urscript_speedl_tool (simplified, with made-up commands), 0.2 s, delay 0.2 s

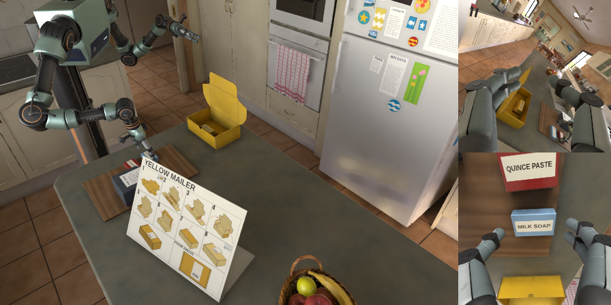R -404 881 1126, 13 98 11, -64 0 77, 92, tips 0 -55 146, 12 54 147, -12 54 147. L -202 549 1593, 69 11 -71, -53 -60 -60, 42, tips 0 30 145, 12 -29 147, -12 -29 146. Base. Camera 942, -3 63 78, 100 4 0

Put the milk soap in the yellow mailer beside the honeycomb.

right: speedl(in_tool([-0.003, -0.002, 0.064, 0.00, 0.00, 0.00]), a=5)
right: rq_move(68)
right: set_thumb([0.000, 0.000, 0.000])
right: set_index([0.000, 0.000, 0.000])
right: set_middle([0.000, 0.000, 0.000])
left: speedl(in_tool([0.001, -0.002, 0.000, 0.00, 0.00, 0.00]), a=5)
left: rq_move(170)
left: set_thumb([0.000, 0.000, 0.000])
left: set_index([0.000, 0.000, 0.000])
left: set_middle([0.000, 0.000, 0.000])
set_base([0.000, 0.000, 0.00])
